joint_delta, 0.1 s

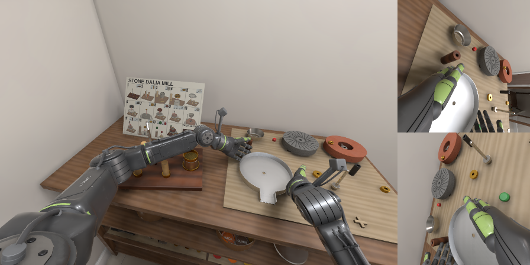R joints 34 16 -40 110 6 -73 150, 576 -15 106, 65 74 -17, 51 -59 -62, 31, tips 56 104 74, 27 144 96, 5 156 99, -17 152 88, -40 129 76. L joints 59 39 -62 86 86 -38 94, 602 56 107, 5 -98 -17, -77 -14 62, 31, tips 55 -104 74, 26 -144 97, 5 -156 99, -16 -151 89, -40 -129 77. Torso joints 361. Base. Head 28 36. Camera 100 42 526, 72 38 -58, 47 -89 0

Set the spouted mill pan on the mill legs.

R486487512494505536497498t500500501i500500500m499495506r497491512l498491511 L490488508495536503480498t500500500i501500500m499505506r497512515l498508510 B500500500
